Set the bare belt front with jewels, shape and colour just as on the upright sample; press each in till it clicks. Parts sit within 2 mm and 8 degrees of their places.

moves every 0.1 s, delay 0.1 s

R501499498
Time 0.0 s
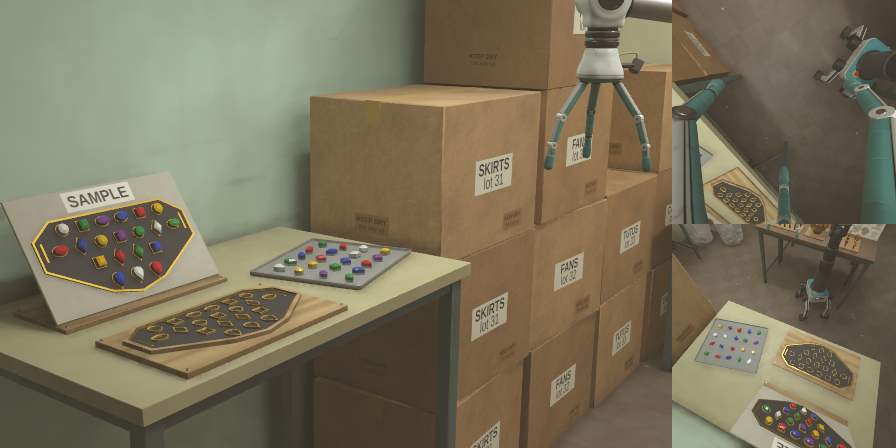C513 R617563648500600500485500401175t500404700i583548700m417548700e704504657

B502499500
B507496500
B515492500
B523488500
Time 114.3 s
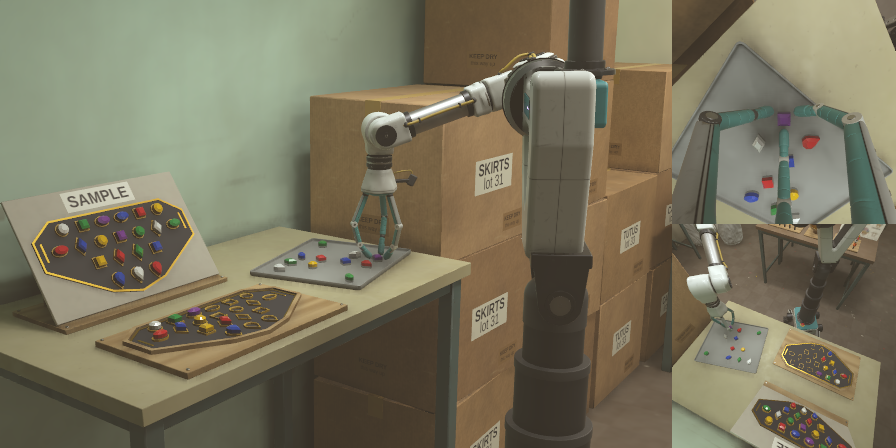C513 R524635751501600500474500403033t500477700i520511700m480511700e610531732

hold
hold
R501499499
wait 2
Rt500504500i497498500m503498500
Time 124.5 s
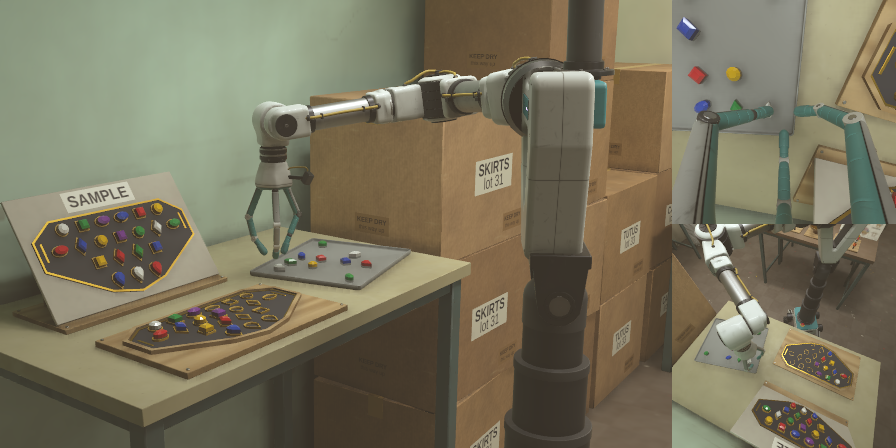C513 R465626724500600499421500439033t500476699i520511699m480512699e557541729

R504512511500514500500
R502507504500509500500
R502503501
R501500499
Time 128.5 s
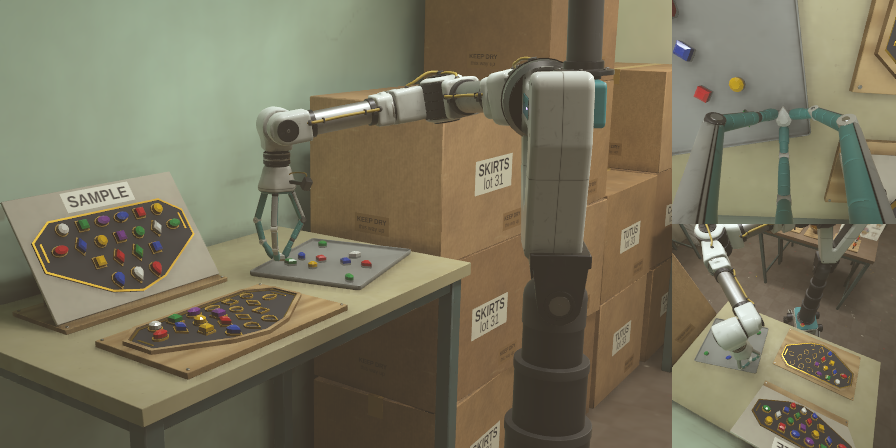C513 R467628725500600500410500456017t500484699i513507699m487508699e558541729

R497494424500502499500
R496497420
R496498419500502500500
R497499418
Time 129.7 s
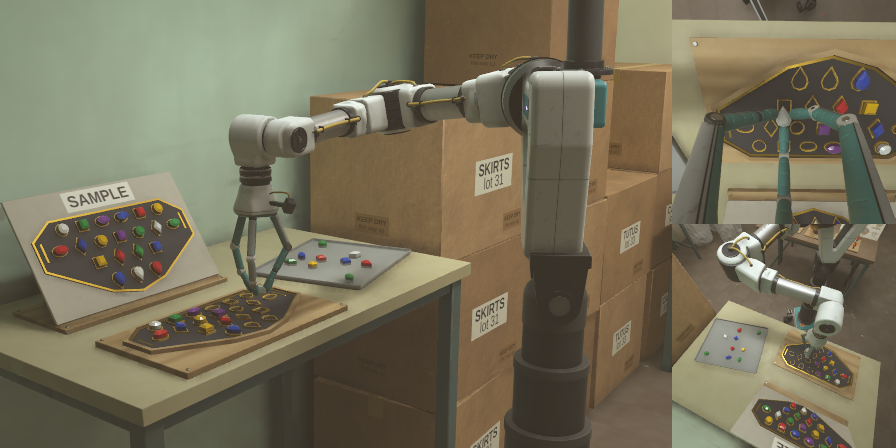C513 R462625650500600500408500461017t500484699i513507699m487508699e528545712

R498512454
R500516469500501501500
R501513483
hold
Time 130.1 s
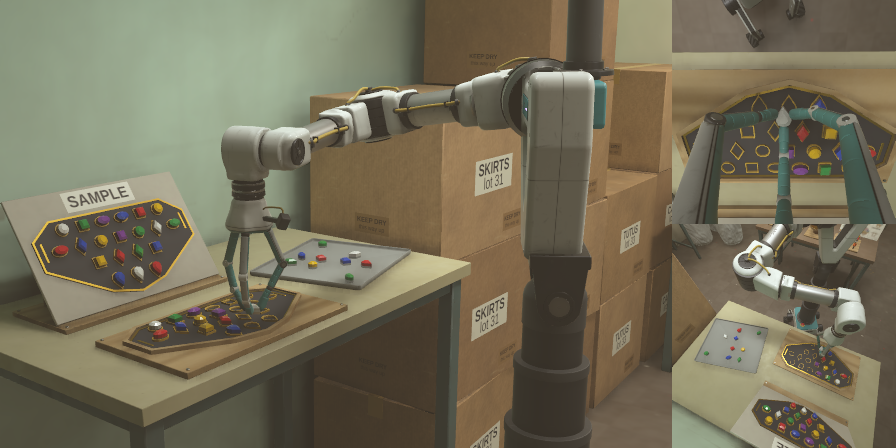C513 R461628633500600500407500462017t500484699i513507699m487508699e519548703

hold
hold
hold
R501502500500501500500
R501505500
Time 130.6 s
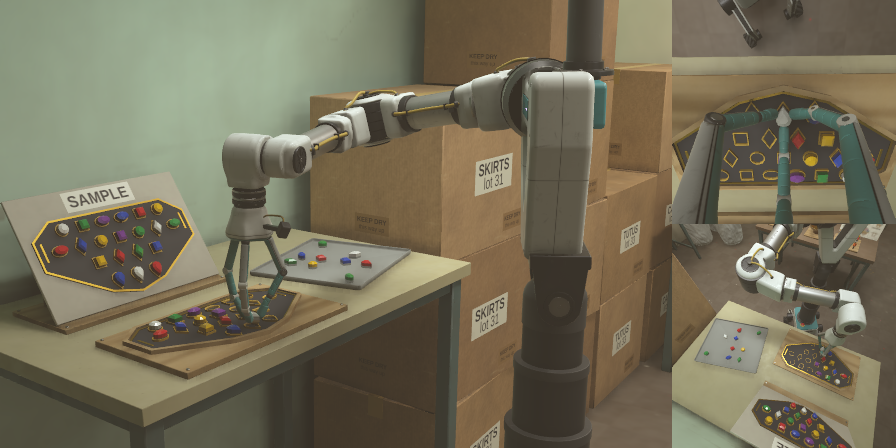C513 R461631631500600500407500462017t500484699i513507699m487508699e518550702

R501507500
R500507499i493494498
R500505499
Rt500505499m508494497
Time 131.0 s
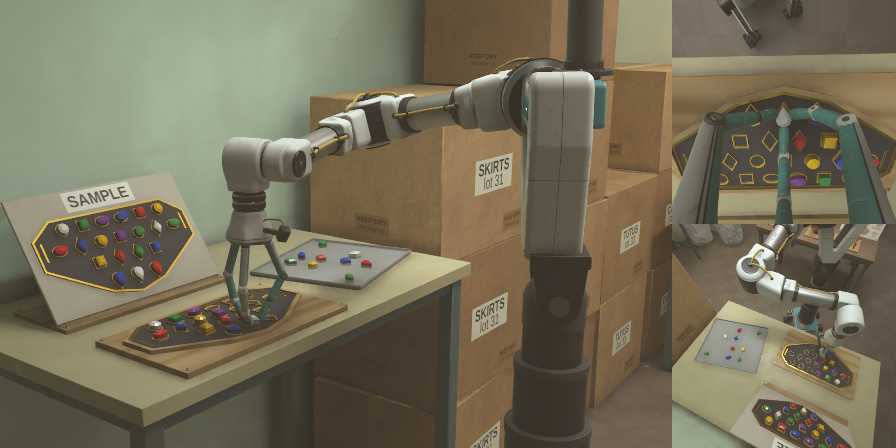C513 R461633631500600500407500463017t500485698i513507699m487508699e519551702

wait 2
Rt500503499i496497499m504498499
R502499499t500501500i500501500m500501500
Rt500499500i501501500m499501500
R501497499t500498500i501501500m498501500
R501492498t500497500i502500500m498501500
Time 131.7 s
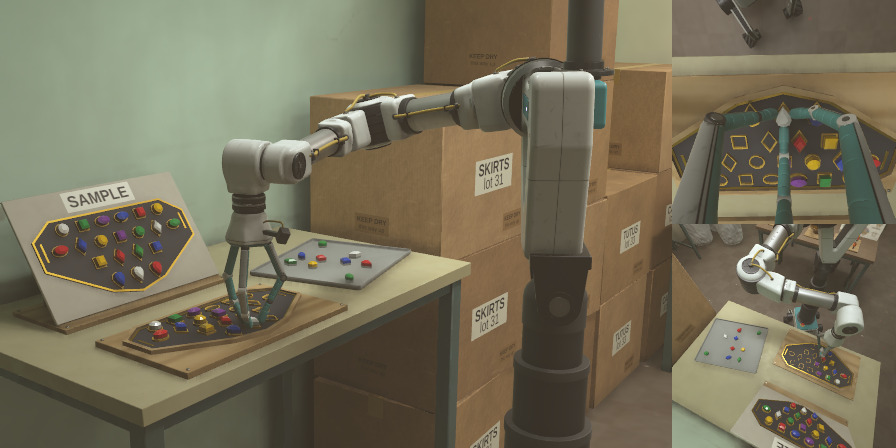C513 R461633631500600500407500463020t500484699i514508699m486509699e519551702

R502486498t500497500i503501500m498501500
R507485494t500496500i505503500m496502500
R513488490
R516493488
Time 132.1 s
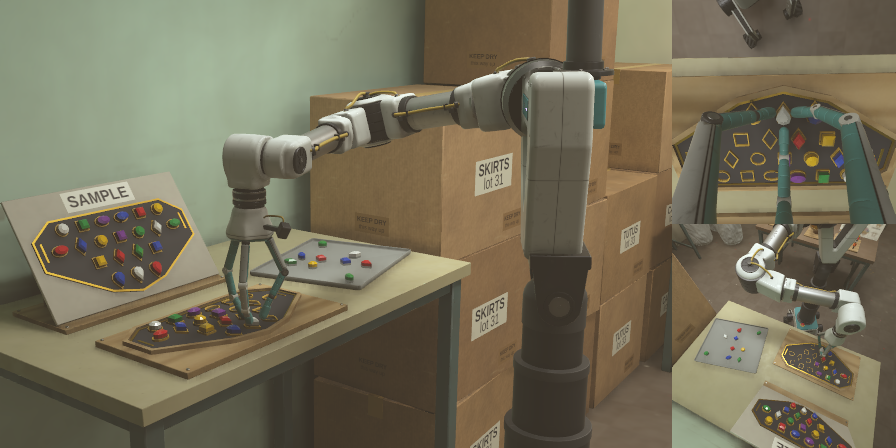C513 R461630631500600500407500463027t500480699i517509699m483510699e519550702

R515498489i501501500
R511504492t500499500
R506510495
R503512497
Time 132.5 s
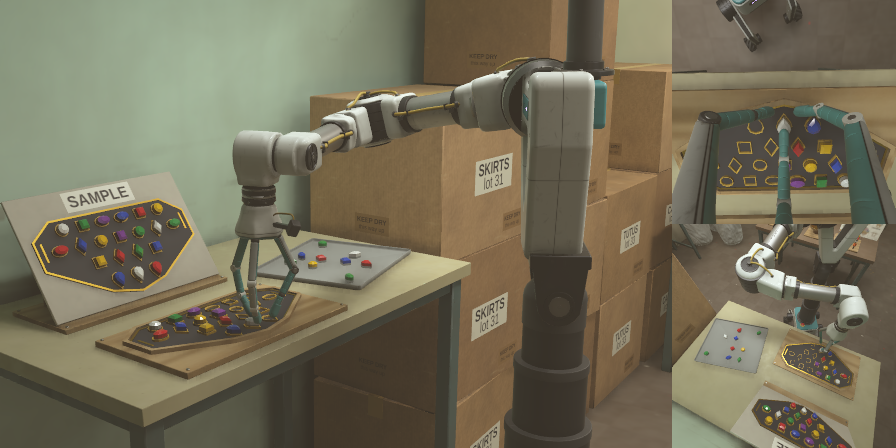C513 R466629627500600500407500463032t500478699i520511699m481511699e519550702

R502513498m499501501
Re501503500
Rm498503503
Rm498503504
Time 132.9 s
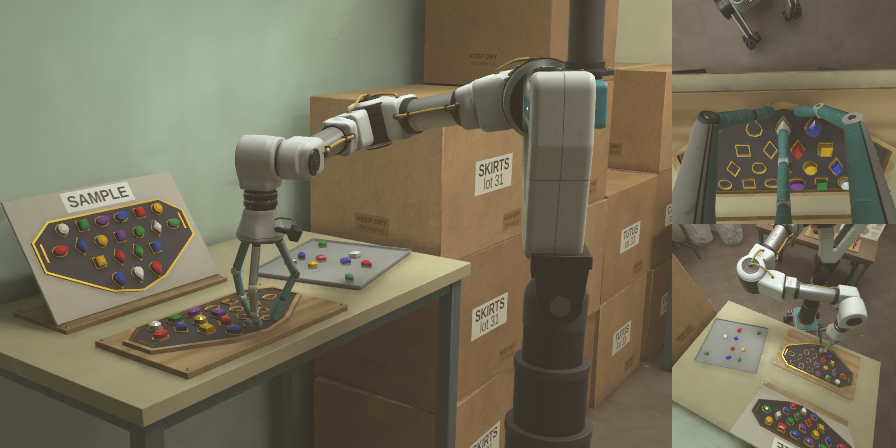C513 R465631627498600500407498463031t500477699i520511699m481509697e519551702

Rm497504505
hold
Rm497505506
R504504501499498497500m496505506
R504492505499495497500m496506506
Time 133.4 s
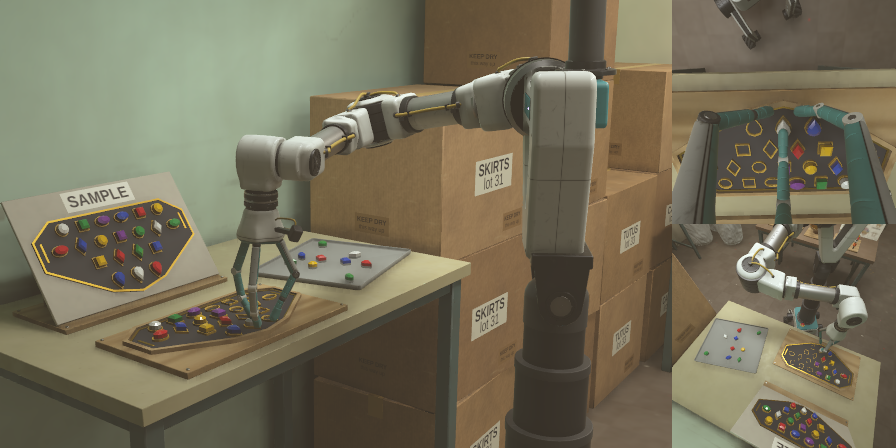C513 R465631627498600501407498463031t500477699i520511699m482509697e519551701

R505485517499490498500m495506505
R505481536500484499500
R507482556500479499500m498500500
R509488572500476499500m502497497e544483541
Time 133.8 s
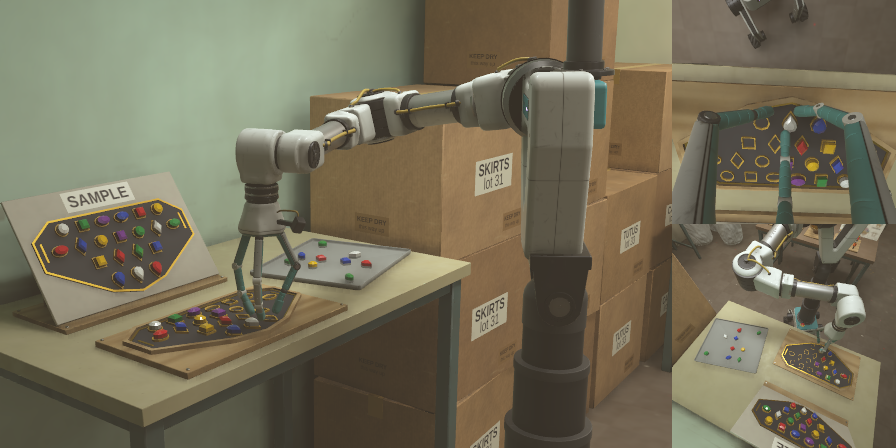C513 R466627632499600500411500455035t500477699i520511699m478515703e522548705

R510494582500475499500m503496497
R510497586500475500500
R510498588500475500500
R510498588500475500500
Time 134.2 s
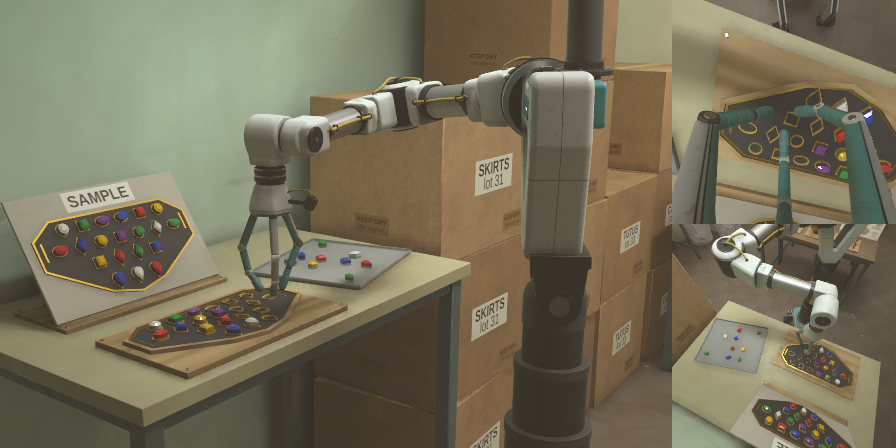C513 R469625658500600500427500432033t500477699i520511699m480512700e537543719

R509498588501475500500e548489524
R509498588501475500500e545489520
R510498588501475500500e540489516
R510499588501475500500
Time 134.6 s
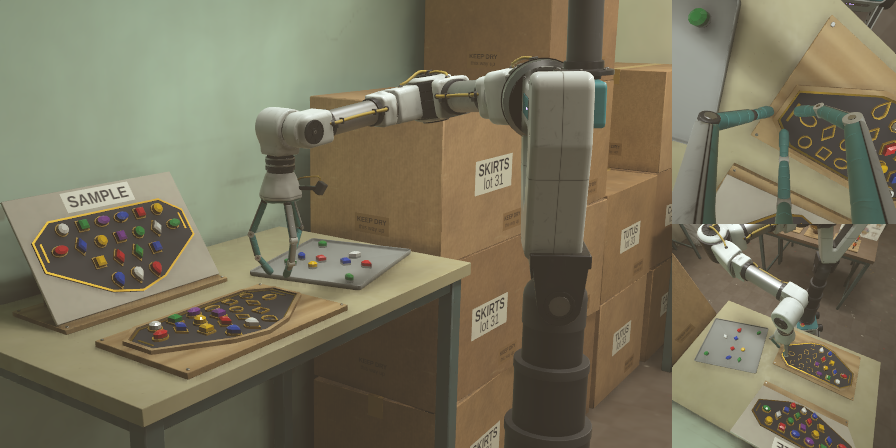C513 R472625687500600500448500414033t500477699i520511699m480512700e553540727

R510499588501475500500
R510498588501474500500
R510498589501474500500
R510498589501475500500
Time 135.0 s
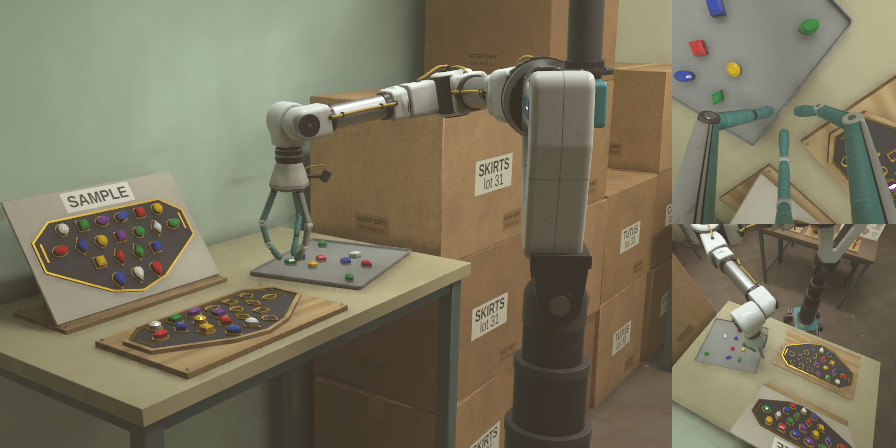C513 R475625716500600500474500403033t500477699i520511699m480512700e565538731

R510501584501475501500
R509504575501475501500
R508510559501477501500
R505515540501480500500e491503498
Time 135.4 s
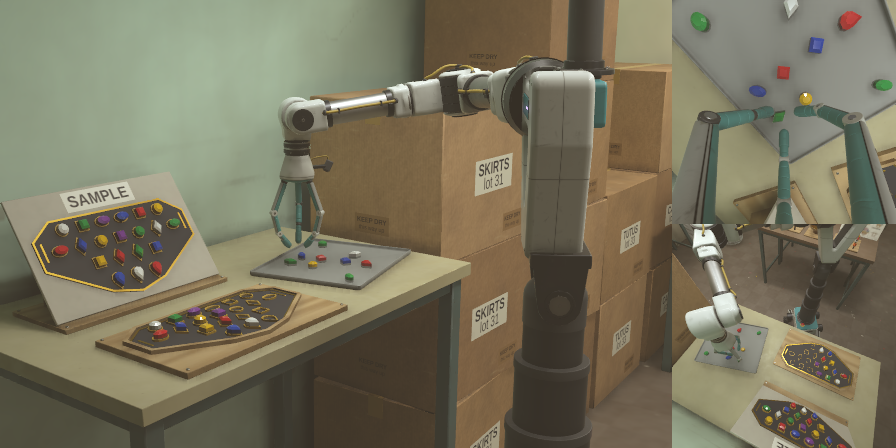C513 R478625744500600499503499400033t500477699i520511699m480512700e568538732

R503515523501485500500
R502510511501491500500
hold
hold
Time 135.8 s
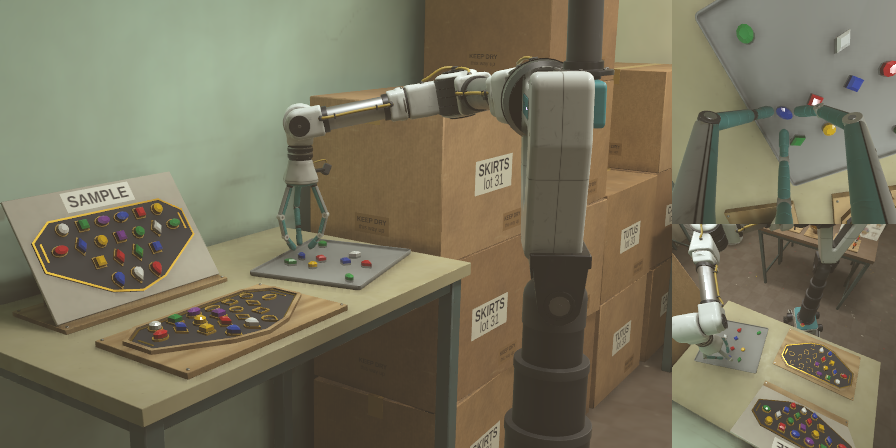C513 R479630755500600500521499402033t500477699i520511699m480512700e567539732

hold
hold
R501505498
R501511498
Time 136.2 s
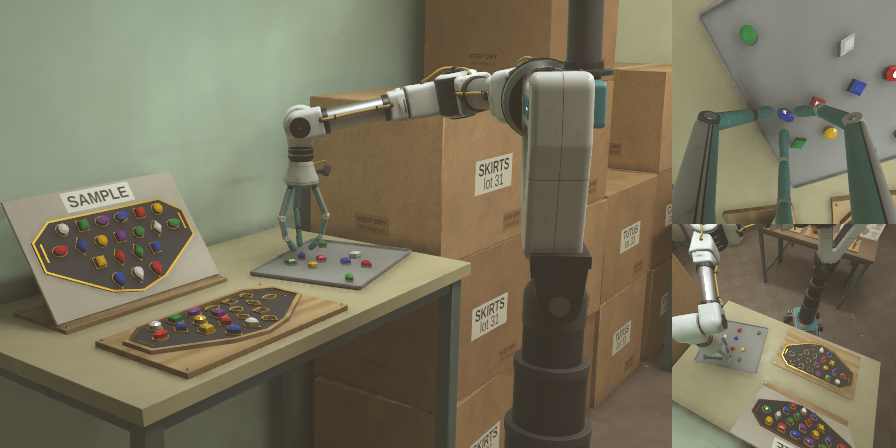C513 R479631756500600500523500403033t500477699i520511699m480512700e567539732

R501514498
R500512499
R501507499
hold
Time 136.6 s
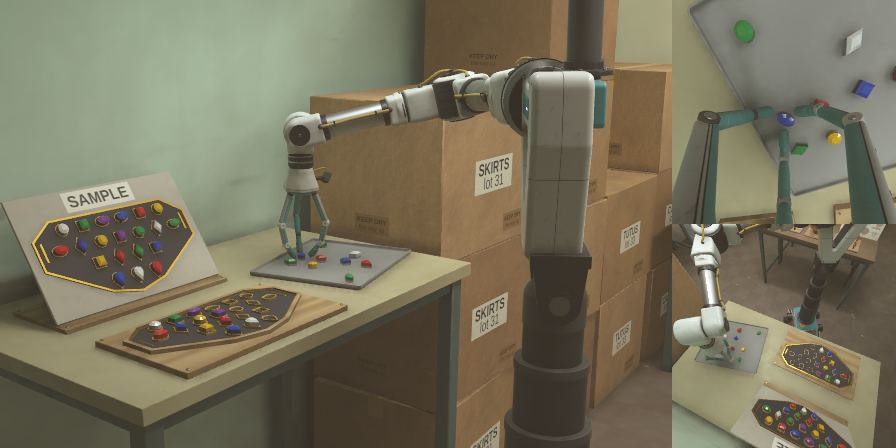C513 R479635756500600500522500403033t500477699i520511699m480512700e566540731

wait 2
Rt500501500i498499500m503498499
Rt500507500i493496500m508495499
Rt500511501i490494500m510494500
Rt500510500i496497500m504498500
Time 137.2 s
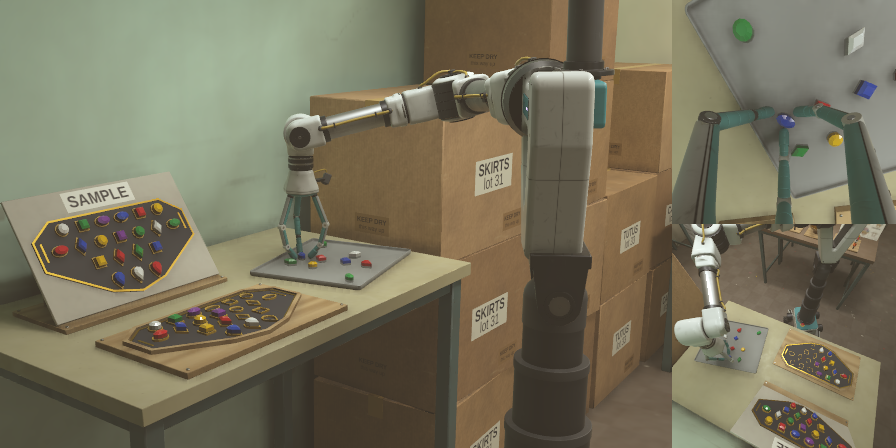C513 R479636756500600500522500403027t500479699i517510699m483510699e566540731

Rt500501500
R501499498t500503498i493496497m506496497
Rt500504498i489494496m511493496
Rt500505498m510495496
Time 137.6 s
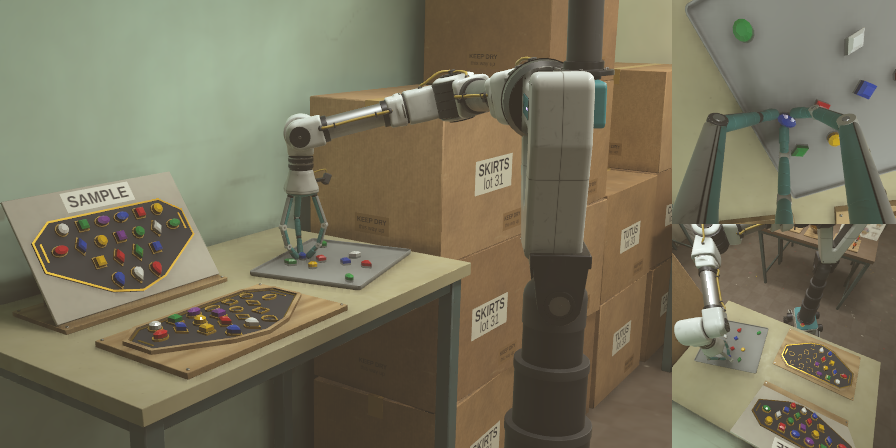C513 R479636756500600500522500403018t500485699i514508700m486508700e566540731

Ri491496497m510496497
hold
Ri490497497
hold
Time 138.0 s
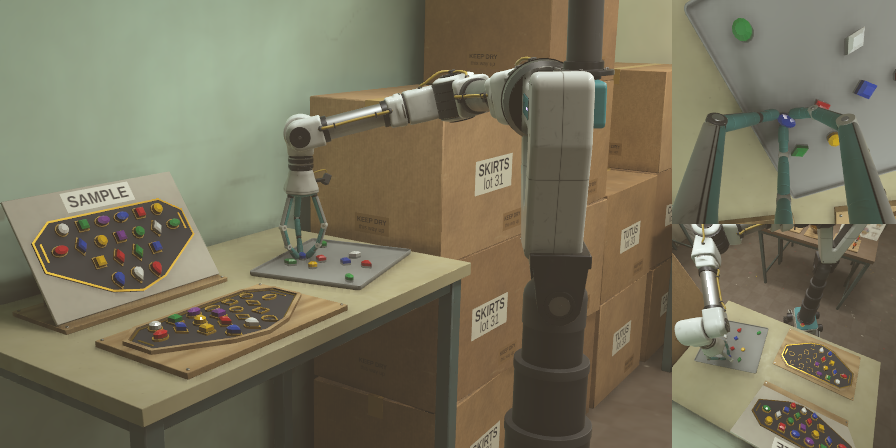C513 R479636756500600500522500403016t500486699i513507699m487506699e566540731

hold
R501485498
R499473495500502500500
R494466481500507500500
